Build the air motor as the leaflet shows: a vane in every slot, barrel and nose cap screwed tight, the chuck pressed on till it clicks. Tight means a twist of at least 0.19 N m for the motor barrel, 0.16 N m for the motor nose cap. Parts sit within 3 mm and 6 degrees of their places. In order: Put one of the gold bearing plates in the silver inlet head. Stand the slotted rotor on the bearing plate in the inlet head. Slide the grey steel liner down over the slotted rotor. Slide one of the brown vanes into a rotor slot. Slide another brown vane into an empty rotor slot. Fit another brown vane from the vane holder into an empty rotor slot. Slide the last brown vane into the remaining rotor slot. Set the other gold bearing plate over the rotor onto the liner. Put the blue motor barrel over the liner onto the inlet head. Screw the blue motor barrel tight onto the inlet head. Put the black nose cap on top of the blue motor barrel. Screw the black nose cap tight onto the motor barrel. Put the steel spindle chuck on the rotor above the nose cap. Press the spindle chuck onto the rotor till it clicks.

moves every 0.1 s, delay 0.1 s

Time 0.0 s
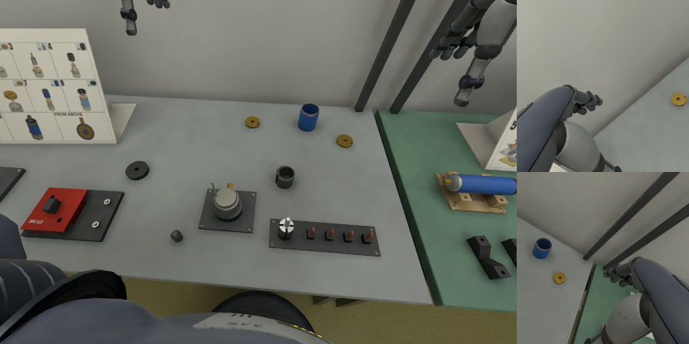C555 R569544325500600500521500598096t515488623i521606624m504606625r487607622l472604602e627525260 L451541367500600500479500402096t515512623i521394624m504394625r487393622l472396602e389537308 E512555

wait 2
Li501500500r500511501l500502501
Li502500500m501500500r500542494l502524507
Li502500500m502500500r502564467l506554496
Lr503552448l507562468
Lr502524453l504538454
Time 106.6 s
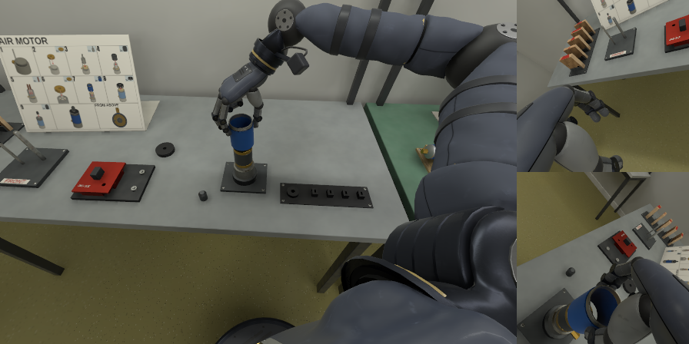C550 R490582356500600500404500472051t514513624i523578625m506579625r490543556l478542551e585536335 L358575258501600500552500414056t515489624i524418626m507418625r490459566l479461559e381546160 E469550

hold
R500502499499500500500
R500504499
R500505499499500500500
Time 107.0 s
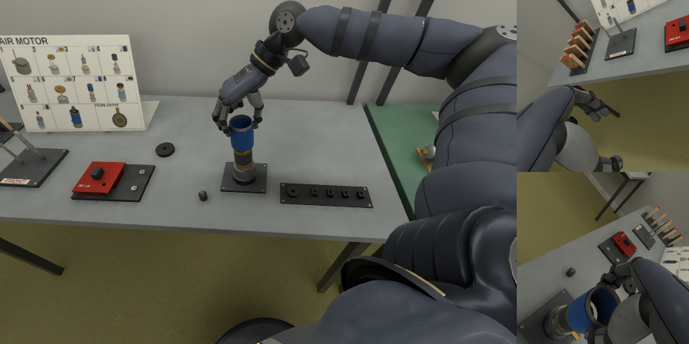C550 R490583356500600499404500472051t514513624i523578625m506579625r490543556l478542551e585537335 L358575258501600500552500414056t515489624i524418626m507418625r490459566l479461559e381546160 E469550

R500505499
R500504499t501522496i499489498m501488498
R500503499
hold
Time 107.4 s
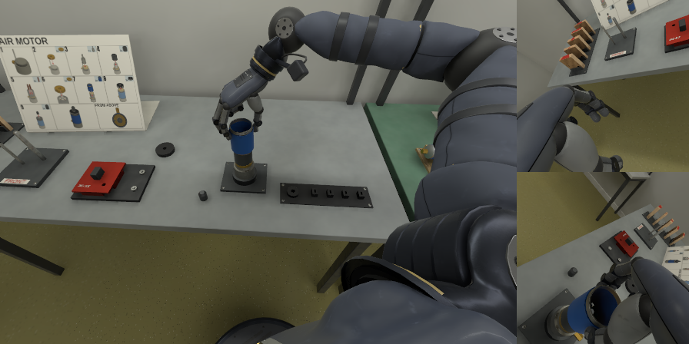C550 R490585356500600499404500472051t514513624i524578625m507579626r490543556l478542551e585538335 L358575258501600500552500414056t515489624i524418626m507418625r490459566l479461559e381546160 E469550

R500500500
hold
Rt503523496m499488497
hold
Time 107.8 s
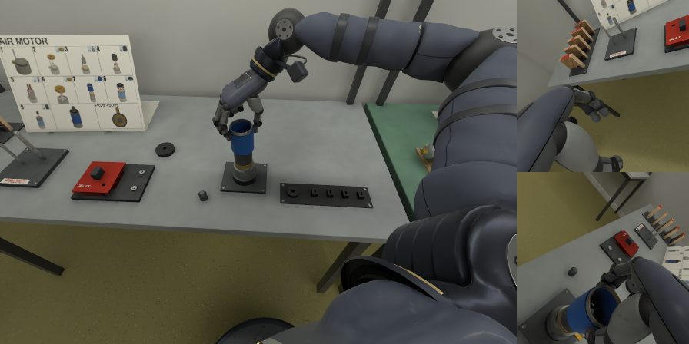C550 R490585356500600499404500472051t514513624i524578625m507579626r490543556l478542551e585538335 L358575258501600500552500414056t515489624i524418626m507418625r490459566l479461559e381546160 E469550

R500501500500499500500
R500503500501497500500
R500504500501493500500
R500504500500489500500
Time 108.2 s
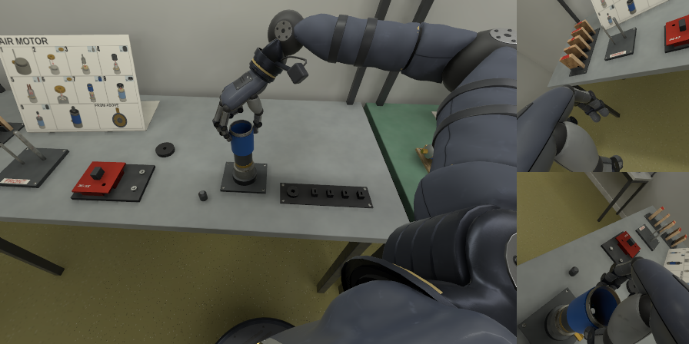C550 R490586356500600500405500467051t515513624i524578625m506579626r490543556l478542551e584538336 L358575258501600500552500414056t515489624i524418626m507418625r490459566l479461559e381547160 E469550

R500505500500486500500
R500505500500485500500e490500505
R500505499500484500500e489499505
R500504500500484500500
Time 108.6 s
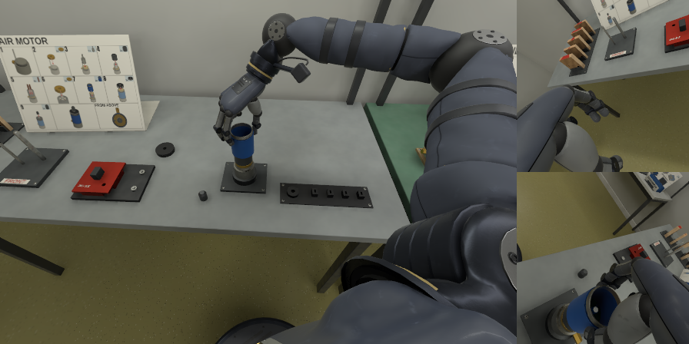C550 R490589356500600500415500448051t515513624i524578625m506579626r490543556l478542551e580539338 L358575258501600500552500414056t515489624i524418626m507418625r490459566l479461559e381546160 E469550

R500504500500485500500
R500504500500485500500
R501505500500485500500
R501505500500485500500
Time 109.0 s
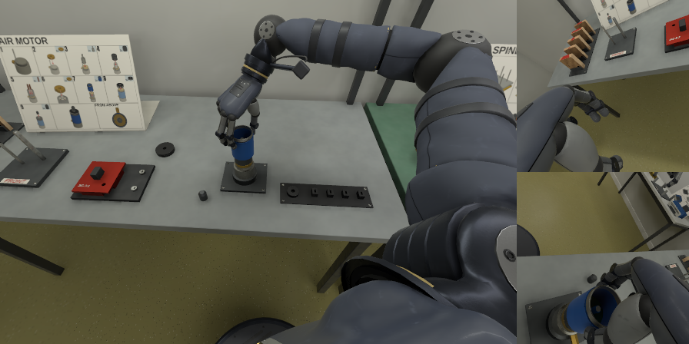C550 R490591356500600500429500430051t515513624i524578625m506579626r490543556l478542551e575540341 L358575258501600500552500414056t515489624i524418626m507418625r490459566l479461559e381547160 E469550

R500505500500485500500
R500505500500485499500
R500505500500485499500e486498504
R500505500500485500500
